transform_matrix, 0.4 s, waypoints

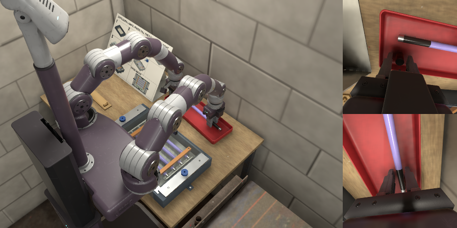R 571 -77 12, 0 0 -100, 100 -6 0, 28. L 536 141 26, 1 0 -100, -6 -100 0, 38. Base. Camera -268 -698 1241, 45 48 -75, 73 -68 -1
right matrix: 0.057 0.998 0.001 0.571 0.998 -0.057 0.002 -0.077 0.002 0.001 -1.000 0.012; gripper: 0.028
left matrix: 0.998 -0.062 0.005 0.536 -0.062 -0.998 0.002 0.141 0.005 -0.002 -1.000 0.026; gripper: 0.038
base: 0.000 0.000 0.000

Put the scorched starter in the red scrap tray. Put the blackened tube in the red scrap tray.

right matrix: 0.057 0.998 0.001 0.571 0.998 -0.057 0.001 -0.077 0.001 0.001 -1.000 0.038
left matrix: 0.998 -0.062 0.005 0.537 -0.062 -0.998 0.001 0.141 0.005 -0.002 -1.000 0.051
